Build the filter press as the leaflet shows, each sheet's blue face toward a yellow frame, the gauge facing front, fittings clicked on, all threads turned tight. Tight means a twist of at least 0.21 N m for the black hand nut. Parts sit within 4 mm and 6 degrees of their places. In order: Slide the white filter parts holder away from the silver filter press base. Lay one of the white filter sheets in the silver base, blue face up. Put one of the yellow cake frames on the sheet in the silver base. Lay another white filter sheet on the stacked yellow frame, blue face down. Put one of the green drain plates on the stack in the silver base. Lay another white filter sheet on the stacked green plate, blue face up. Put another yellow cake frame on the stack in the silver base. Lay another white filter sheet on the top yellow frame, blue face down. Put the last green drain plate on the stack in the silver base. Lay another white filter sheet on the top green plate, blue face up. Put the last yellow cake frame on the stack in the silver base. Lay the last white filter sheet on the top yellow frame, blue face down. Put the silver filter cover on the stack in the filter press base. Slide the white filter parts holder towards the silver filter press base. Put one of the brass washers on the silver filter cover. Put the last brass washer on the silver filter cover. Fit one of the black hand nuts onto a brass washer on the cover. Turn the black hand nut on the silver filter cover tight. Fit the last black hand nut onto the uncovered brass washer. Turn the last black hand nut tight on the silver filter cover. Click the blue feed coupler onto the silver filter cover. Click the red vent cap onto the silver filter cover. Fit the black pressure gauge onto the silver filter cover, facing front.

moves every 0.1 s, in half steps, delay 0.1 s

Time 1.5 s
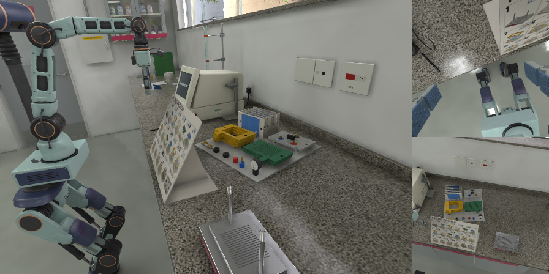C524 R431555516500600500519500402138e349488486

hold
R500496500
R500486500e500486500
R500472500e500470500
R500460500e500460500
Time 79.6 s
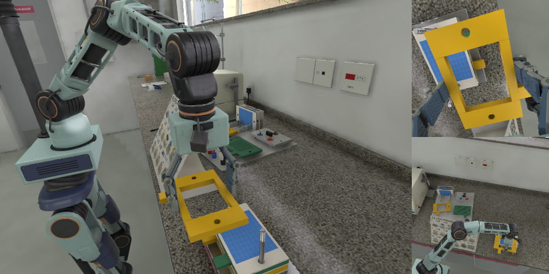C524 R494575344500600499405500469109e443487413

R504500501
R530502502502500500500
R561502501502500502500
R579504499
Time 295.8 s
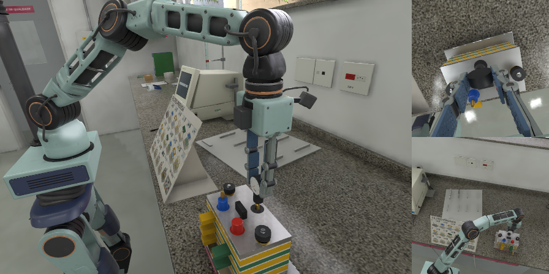C524 R524570347500600500533500406040e454490400

R500520500
R500522502
R502524502
R502522500
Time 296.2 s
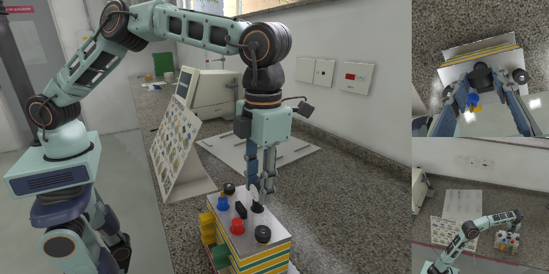C524 R524574347500600500533500406040e455491400

R500524500
R500534500
R502540500
R502542502
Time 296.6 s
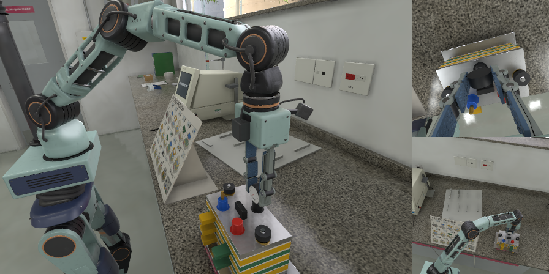C524 R524574347501600500533499406040e455491400

hold
hold
R502530500
R502518500
R502506500
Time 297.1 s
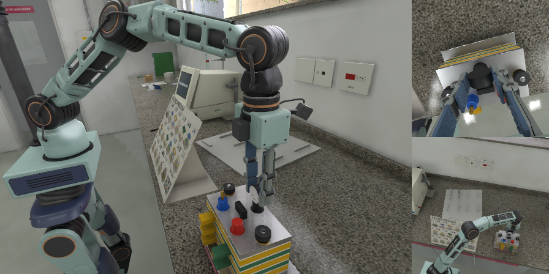C524 R524574347501600500533499406040e455491400

R502496502e503504505
R502494502
hold
hold
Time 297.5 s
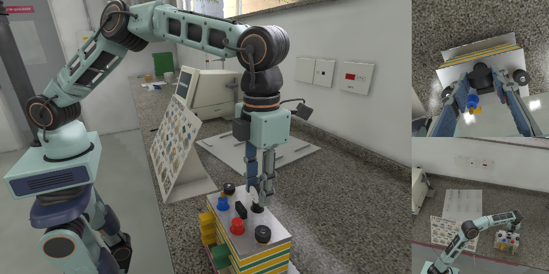C524 R524574347501600500533499406040e455491401

R502496500
R502498500502500502514
hold
hold
hold
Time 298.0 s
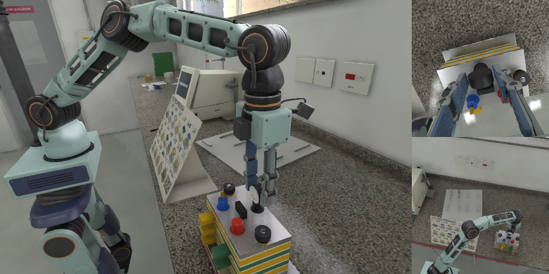C524 R524574347500600500533500406053e455491400

R498498500
R500476500
R498450500500500500526
R488436496
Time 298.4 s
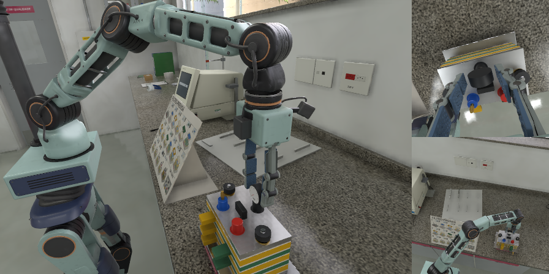C524 R524572347500600500533500406054e455491400

R479432493
R467430489
R456428485
R456436485
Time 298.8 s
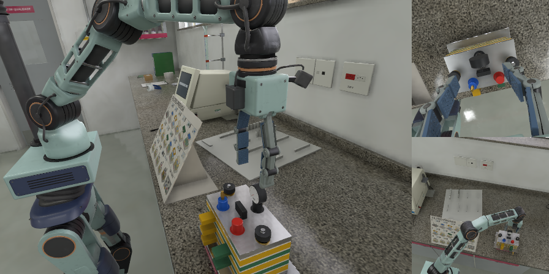C524 R518555345500600500533500406080e448483400

R465450489
R481472493
hold
hold
